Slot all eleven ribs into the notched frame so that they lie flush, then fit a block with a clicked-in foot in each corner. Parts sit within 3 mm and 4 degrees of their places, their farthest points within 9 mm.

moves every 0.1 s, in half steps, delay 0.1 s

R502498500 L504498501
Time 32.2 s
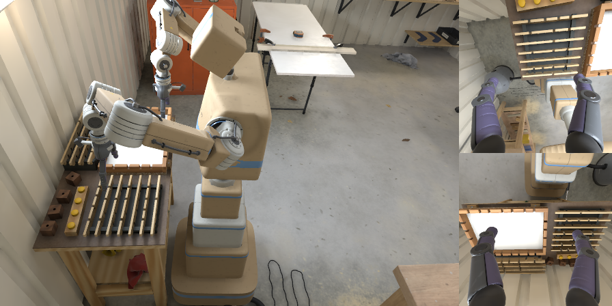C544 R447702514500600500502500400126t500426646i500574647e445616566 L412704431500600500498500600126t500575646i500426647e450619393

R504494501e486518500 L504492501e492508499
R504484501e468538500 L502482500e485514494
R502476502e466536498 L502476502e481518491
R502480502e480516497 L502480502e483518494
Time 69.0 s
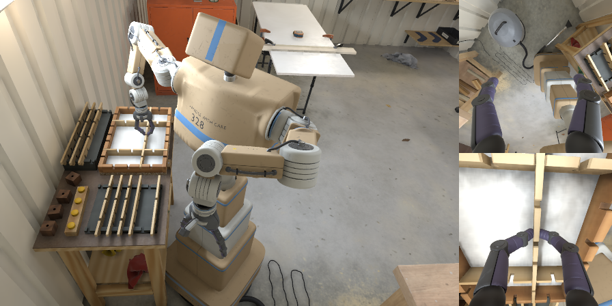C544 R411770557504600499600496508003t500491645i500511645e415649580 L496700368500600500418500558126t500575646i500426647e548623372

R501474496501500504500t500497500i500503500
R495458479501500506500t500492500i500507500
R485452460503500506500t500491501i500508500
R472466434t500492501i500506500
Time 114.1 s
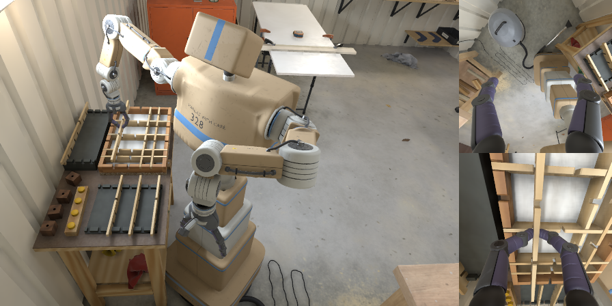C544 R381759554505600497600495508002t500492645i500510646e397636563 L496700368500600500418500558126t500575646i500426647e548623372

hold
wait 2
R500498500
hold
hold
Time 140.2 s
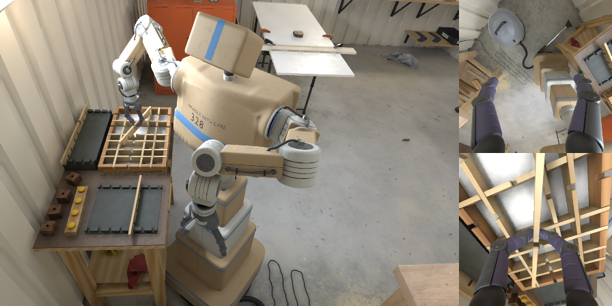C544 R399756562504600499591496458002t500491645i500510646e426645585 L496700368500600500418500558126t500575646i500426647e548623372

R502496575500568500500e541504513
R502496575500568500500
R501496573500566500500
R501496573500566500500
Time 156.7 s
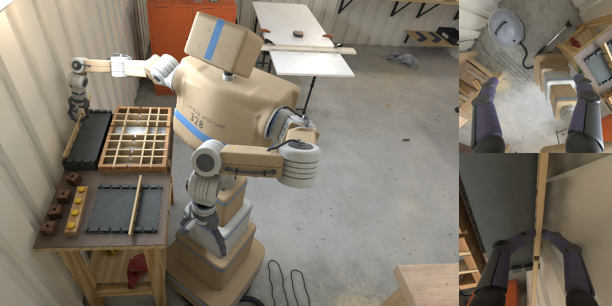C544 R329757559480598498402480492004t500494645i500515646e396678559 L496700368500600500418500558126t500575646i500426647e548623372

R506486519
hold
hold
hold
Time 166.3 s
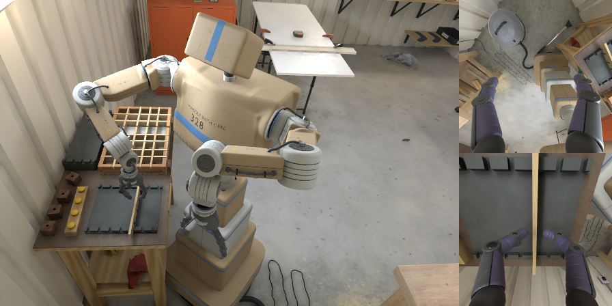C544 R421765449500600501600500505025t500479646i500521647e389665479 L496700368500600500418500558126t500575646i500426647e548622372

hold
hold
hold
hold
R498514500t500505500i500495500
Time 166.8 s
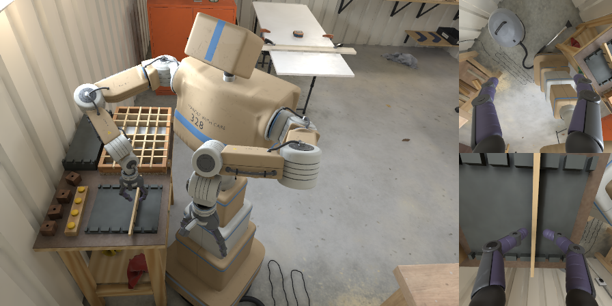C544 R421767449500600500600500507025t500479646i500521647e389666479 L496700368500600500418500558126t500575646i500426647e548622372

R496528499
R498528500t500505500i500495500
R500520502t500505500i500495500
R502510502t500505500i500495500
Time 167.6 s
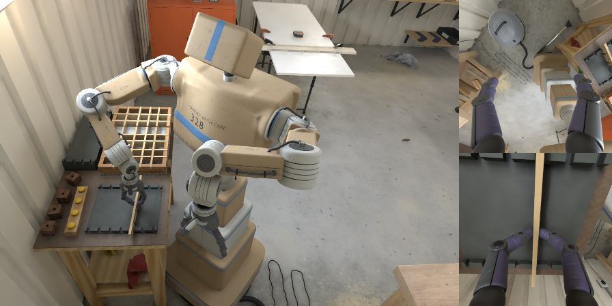C544 R421773448500600500600500507006t500489647i500512647e390670479 L496700368500600500418500558126t500575646i500426647e548622372

R502496502t500523486i500465478
R502484502t500531479i500456466
R502468502t500529480i500458467e497474496
R502446502500502500500t500529481i500457467
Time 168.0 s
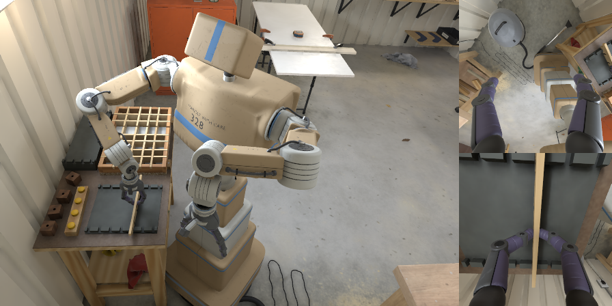C544 R421772448500600500600500507002t500492645i500510646e390669479 L496700368500600500418500558126t500575646i500426647e548622372

R499430506
R488434529500512500500
R476450557502522500500
R465472582502530498500
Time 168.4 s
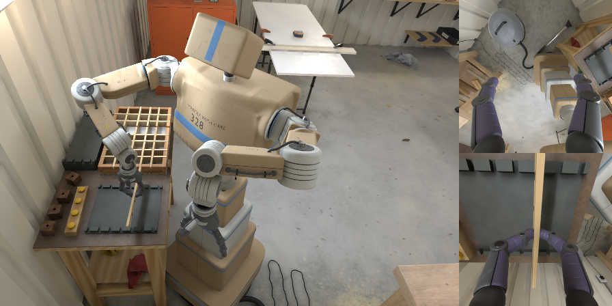C544 R419759452500600500600500500002t500492644i500510646e385659485 L496701367500600500418500558126t500575646i500426647e548622372

R459488598500538498500
R458498606500540498500
R458498607500540500500e476496622
R458498606500540500500e487492629
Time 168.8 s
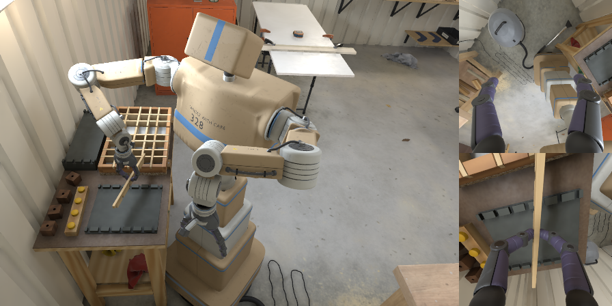C544 R410756473501600500596498474002t500492644i500510646e378658510 L496700368500600500418500558126t500575646i500426647e548622372

R458498604500540498500
R461498602500538498500
R462498606500540500500
R468496607500540500500
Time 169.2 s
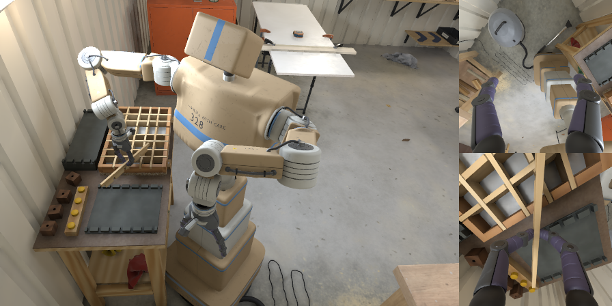C544 R402757493503600499586497450002t500492644i500510646e380658534 L496700368500600500418500558126t500575646i500426647e548622372

R476496610502542500500
R488496611502540500500
R498496613500540500500
R505496614500542500500
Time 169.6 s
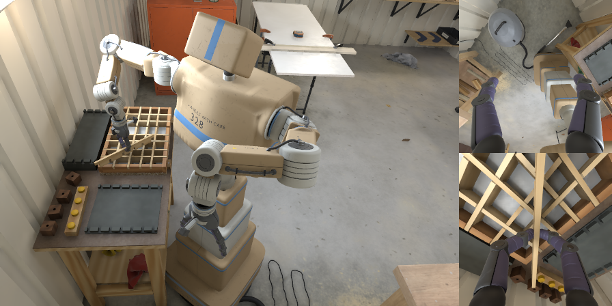C544 R397756516503600498568497427002t500492644i500510646e393657562 L496700368500600500418500558126t500575646i500426647e548622372

R510498612500540500500
R511498614500540500500
R512496612500540500500
R512496610500540500500e595482543
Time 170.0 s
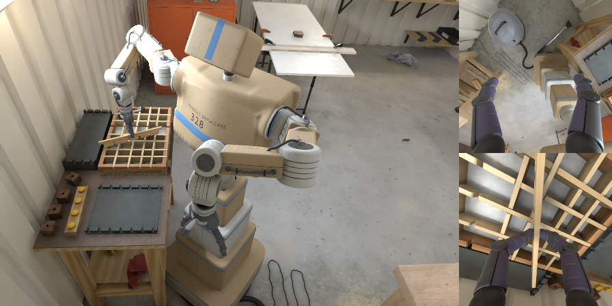C544 R398756540502600497543496410002t500492644i500510646e416654581 L496700368500600500418500558126t500575646i500426647e548623372

R512498606500538500500e585486531
R510500594500532502500e564494518
R508502576500526500500
R506506549500518500500
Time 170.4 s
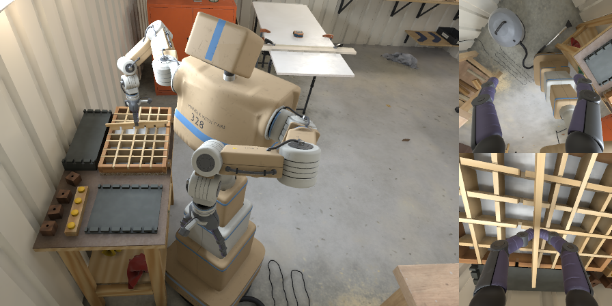C544 R400757562501600495517495402002t500492644i500510646e434651588 L496700368500600500418500558126t500575646i500426647e548623372

R505510525502510500500
R503508508t500528482i500456466
hold
hold
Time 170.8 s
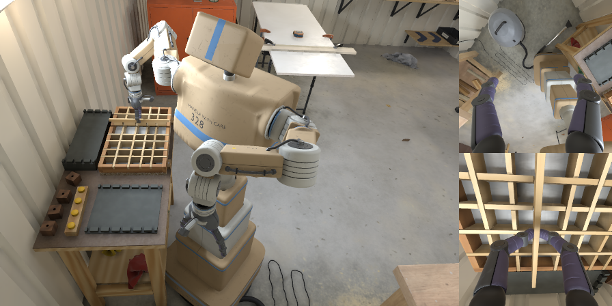C544 R401759569501600495508495400002t500492644i500510646e437652589 L496700368500600500418500558126t500575646i500426647e548623372

hold
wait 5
R502496500496500499500
R502500500494500499500
R502518500
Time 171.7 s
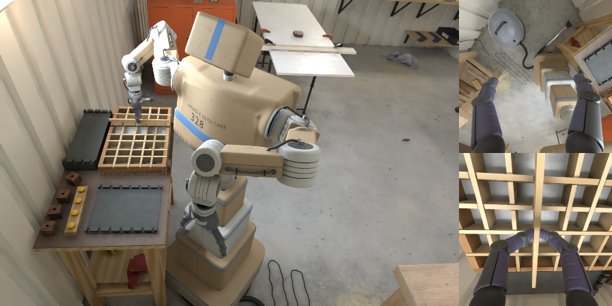C544 R401759569501600494508494400002t500492644i500510646e437652589 L496700368500600500418500558126t500575646i500426647e548623372

R502536500
R504538501
R504528501
R504516501
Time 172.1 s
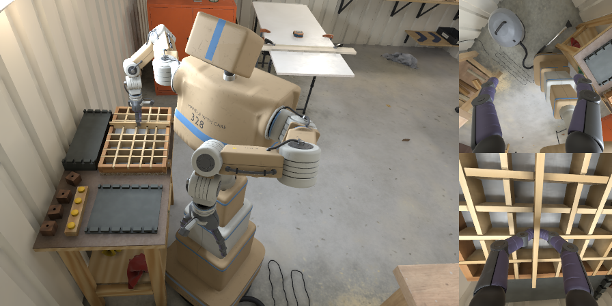C544 R401766569501600493508493401002t500492644i500510646e435657588 L496700368500600500418500558126t500575646i500426647e548623372

hold
R504500501
hold
R504500501t500529481i500455464
R504508501t500531480i500454462
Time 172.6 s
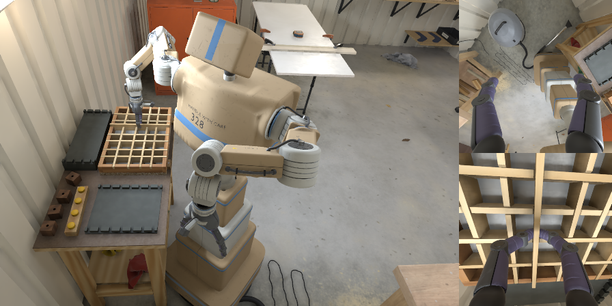C544 R401767569501600493508493401002t500492644i500510646e435657588 L496700368500600500418500558126t500575646i500426647e548623372

R504516501i500453461
R504520501
R504518501
R506514501
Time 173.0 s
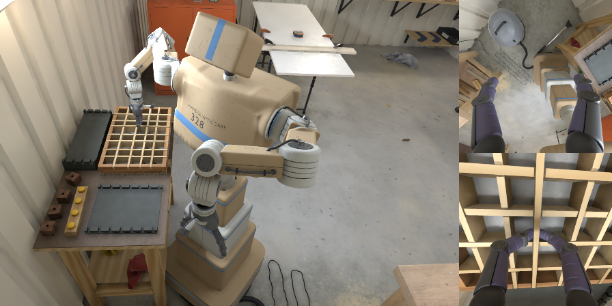C544 R401770569501600493508493401001t500492645i500510646e434659588 L496700368500600500418500558126t500575646i500426647e548623372

R506510501
R504512501t500532478i500454463
hold
hold
R504502501t500525485i500462475
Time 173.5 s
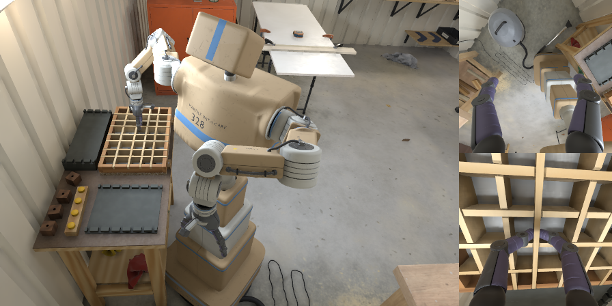C544 R401771569501600493508493401001t500492644i500510645e434660588 L496701368500600500418500558126t500575646i500426647e548623372

R504492501t500509496i500485494
R504484501502500500500t500499500i500501500
R504470497504500501500t500497500i500502500e510488503
R498448484508500503500t500496499i500504499e502474502
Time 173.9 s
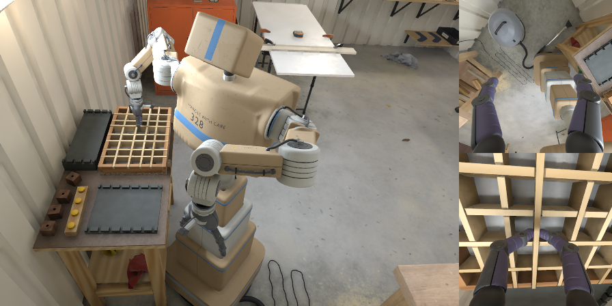C544 R401769569501600494508494400006t500490645i500512647e434659588 L495700368500600500418500558126t500575646i500426647e548623372

R492434465510500503500t500483500i500516500e482464496
R480450435508500501500t500483501e451482488
R467476411e424504476
R461492398i500505500e408516464
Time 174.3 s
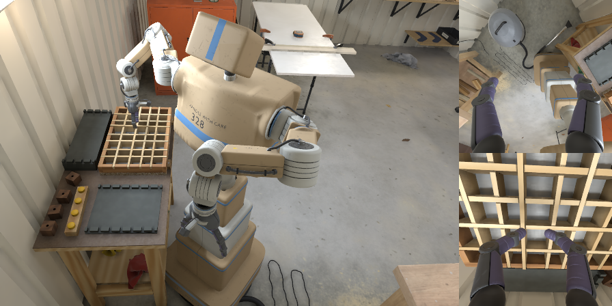C544 R396758556500600500508500400037t500473646i500527646e426654586 L496701368500600500418500558126t500575646i500426647e548623372

R462496400e409520456
R465498399e404518443
R465496399e404510433
R465496399e407508421
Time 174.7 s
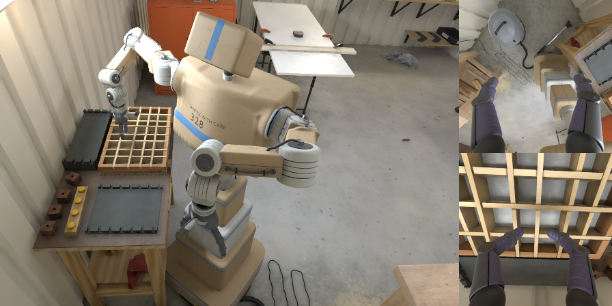C544 R389759537500600500508500400040t500471646i500528646e411657578 L496700368500600500418500558126t500575646i500426647e548623372

R463498396e414504416
R464498401
R465498399
R463498396
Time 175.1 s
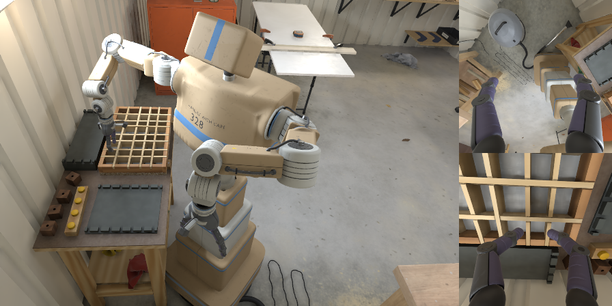C544 R379759513500600500508500400040t500471646i500528646e389657555 L496700368500600500418500558126t500575646i500426647e548623372

R465496399
R465496399
R465498397
R463498396e478496390
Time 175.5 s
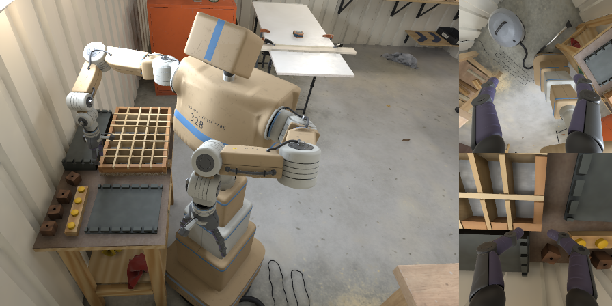C544 R371759493501600500508500400040t500471646i500528646e381657539 L496700368500600500418500558126t500575646i500426647e548622372

R464496401e486494389
R464496403
R468504407
R475522428
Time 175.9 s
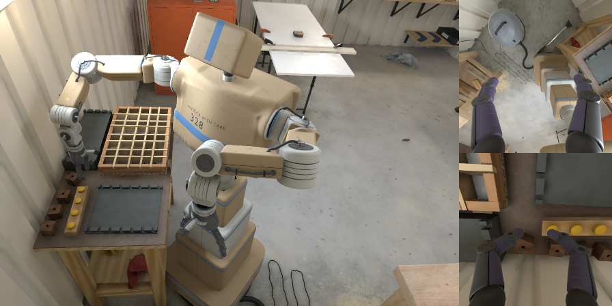C544 R363759471501600500508500400040t500471646i500528646e378657516 L496700368500600500418500558126t500575646i500426647e548623372

R486536456
R495536479
R499526496
R502510502
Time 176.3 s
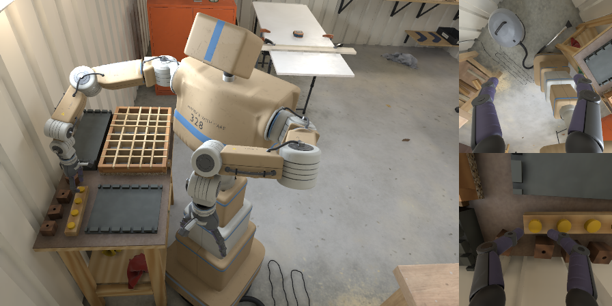C544 R359767463501600500508500400040t500471646i500528646e380662502 L496700368500600500418500558126t500575646i500426647e548622372

hold
hold
hold
hold
hold
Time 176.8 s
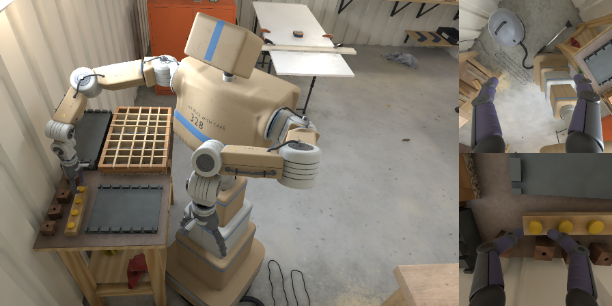C544 R359768463500600500508500400040t500471646i500528646e380663502 L496700368500600500418500558126t500575646i500426647e548622372

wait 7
R504510502t500504500i500495500
R504522502
R504522501t500504500
R504514501t500504500i500495500
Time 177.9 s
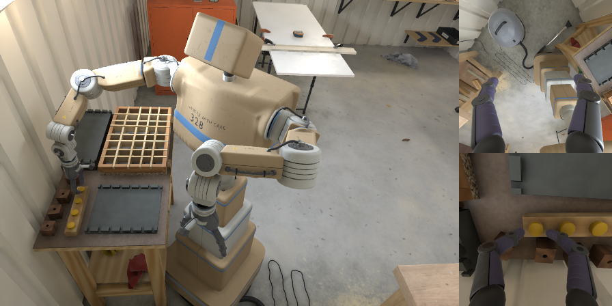C544 R359770463500600500508500400034t500474646i500525646e380665501 L496700368500600500418500558126t500575646i500426647e548622372

Rt500504500i500496500
Rt500504500i500496500
Rt500504500i500496500
Rt500499500i500499500
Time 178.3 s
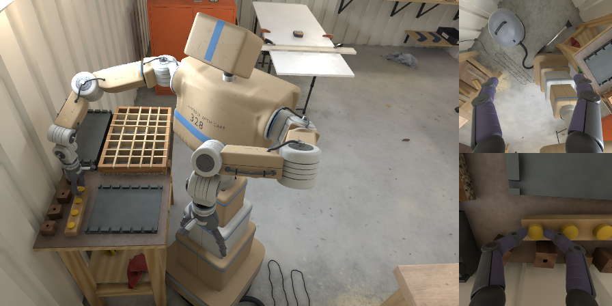C544 R359773463500600500508500400026t500479646i500521646e381667500 L496700368500600500418500558126t500575646i500426647e548622372

Rt500504499i500493498
Rt500509497i500486495
R502488502t500513495i500481492
R504474502i500482493
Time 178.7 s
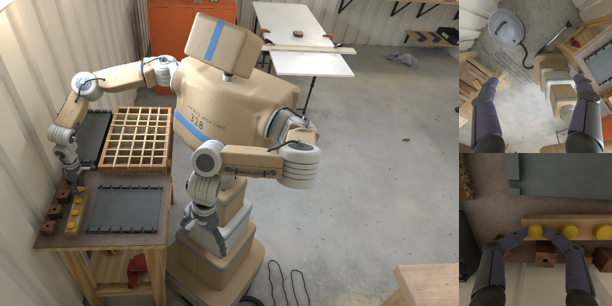C544 R359772463500600500508500400022t500480646i500518646e380666500 L496700368500600500418500558126t500575646i500426647e548622372

R504456501t500513495i500482493
R502442502
R493436511
R481442524
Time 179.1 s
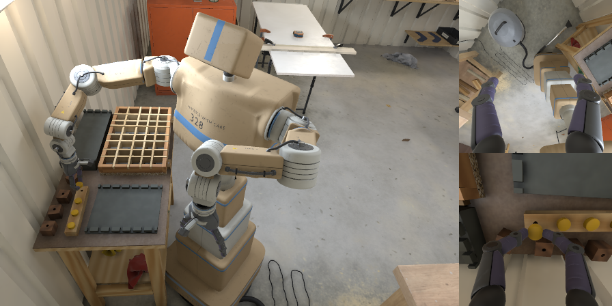C544 R359763463500600500508500400021t500480645i500518646e379662503 L496700368500600500418500558126t500575646i500426647e548622372

R462462543
R446482560
R442494561e499496510
R446500556e500504502
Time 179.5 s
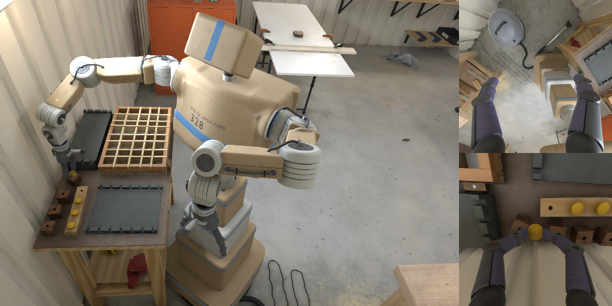C544 R349757473500600500508500400021t500480645i500518646e378658510 L496700368500600500418500558126t500575646i500426647e548622372

R465510538e501520496
R483522524
R495522509
R502516502
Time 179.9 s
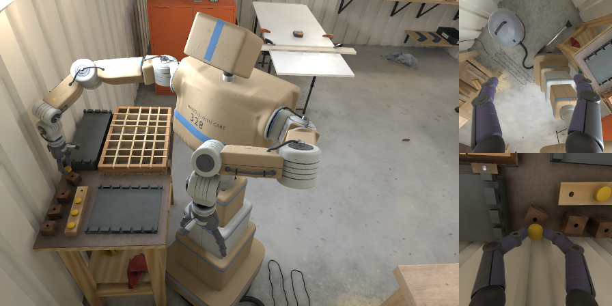C544 R342761480501600500508500400021t500480645i500518646e378661510 L496700368500600500418500558126t500575646i500426647e548623372

R504506501
hold
hold
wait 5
R510508501
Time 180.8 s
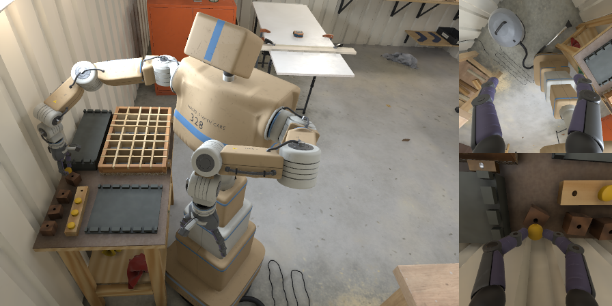C544 R342762480500600500508500400021t500480645i500518646e378662510 L496700368500600500418500558126t500575646i500426647e548622372

R516518502
R516518502
R510510501
R506510501
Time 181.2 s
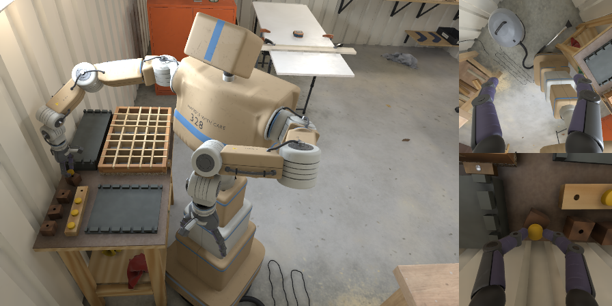C544 R344766480500600500508500400021t500480645i500518646e378664510 L496700368500600500418500558126t500575646i500426647e548622372

R504510501
R504512501
R504510502
hold
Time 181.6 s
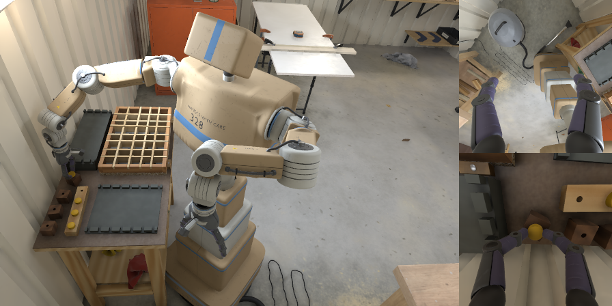C544 R344769480500600500508500400021t500480645i500518646e379666509 L496700368500600500418500558126t500575646i500426647e548622372

R504498501
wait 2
Rt500506498i500491497
Rt500499500i500499500
Rt500498500i500502500
Rt500497500i500503500
hold
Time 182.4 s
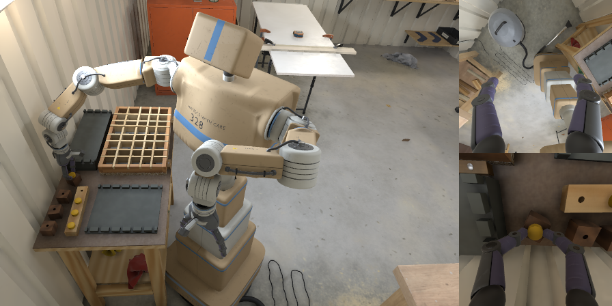C544 R344770480500600500508500400025t500478646i500520646e379666509 L496700368500600500418500558126t500575646i500426647e548622372

hold
Ri500502500
R504492501t500499500
R504484502
R501472506
R502472518
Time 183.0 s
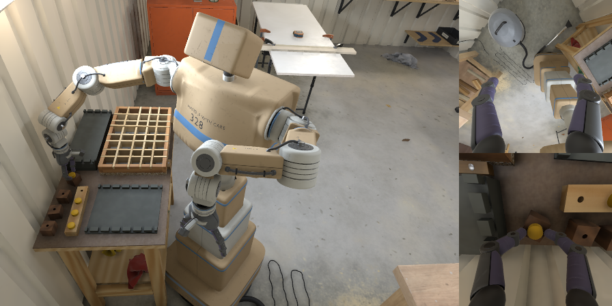C544 R344768481500600500508500400030t500476646i500523646e379665510 L496700368500600500418500558126t500575646i500426647e548622372

R502484534
R499498536
R501512520i500501500
R503520506
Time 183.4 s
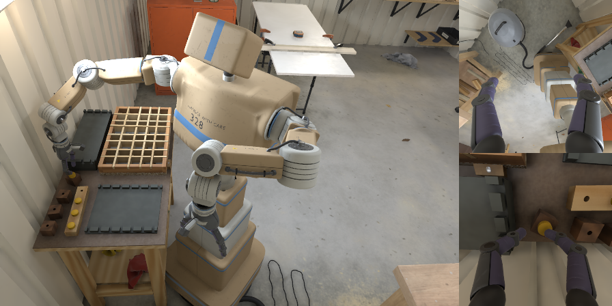C544 R343767487500600500508500400031t500476646i500523646e378664515 L496700368500600500418500558126t500575646i500426647e548622372

R504524502
R503526504i500503503
Ri500505505
R503510510i500507507
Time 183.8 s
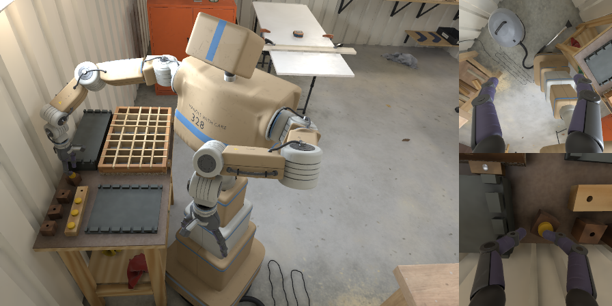C544 R343768485500600498508498400027t500476646i500519642e378665514 L496701367500600500418500558126t500575646i500426647e548623372

R502494512i500509508
R504486502i500510507
R506486485i500508505
R508490471i500507503
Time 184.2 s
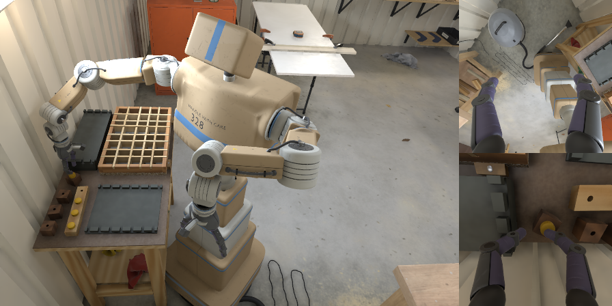C544 R343767486500600499508499400030t500476646i500523647e378664516 L496701368500600500418500558126t500575646i500426647e548623372

R508494471i500504501
R507506481i500497498
R505522493i500495497
R504524501
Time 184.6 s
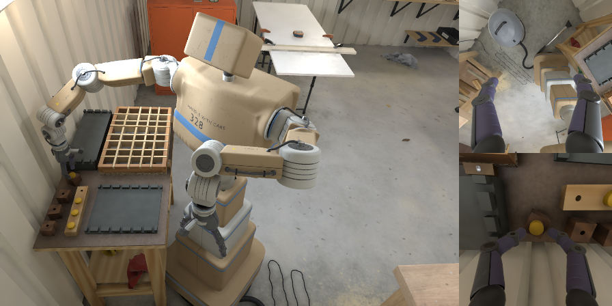C544 R344767481500600500508500400036t500476646i500528650e379665511 L496700368500600500418500558126t500575646i500426647e548622372

Ri500498498
R504500501
hold
hold
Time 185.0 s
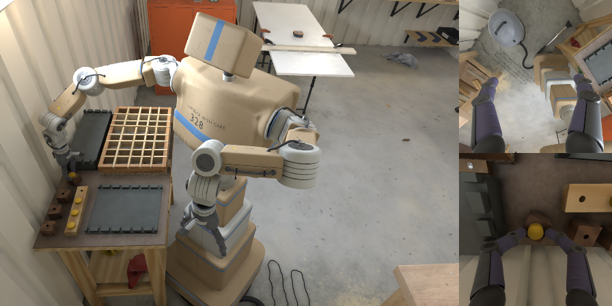C544 R344770480500600500508500400031t500476646i500524646e379667509 L496700368500600500418500558126t500575646i500426647e548622372

hold
Rt500500501
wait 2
Rt500499500
Rt500505500i500496500
hold
Ri500496500
R504498501t500505500i500499500
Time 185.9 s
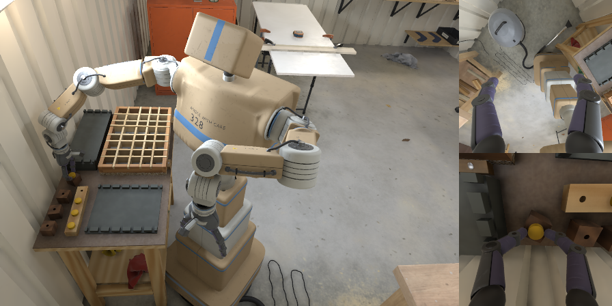C544 R344770481500600500508500400026t500479646i500522646e379667509 L496700368500600500418500558126t500575646i500426647e548622372

Rt500502499i500497499
Rt500507498i500490497
Rt500511496i500482494
Rt500513495i500480493
Rt500513495
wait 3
R504490501
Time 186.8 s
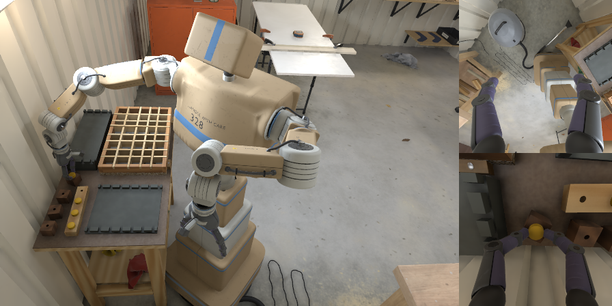C544 R344770481500600500508500400021t500482646i500520646e379667509 L496700368500600500418500558126t500575646i500426647e548622372

R504480501
R502462500
R504442502
R505428505
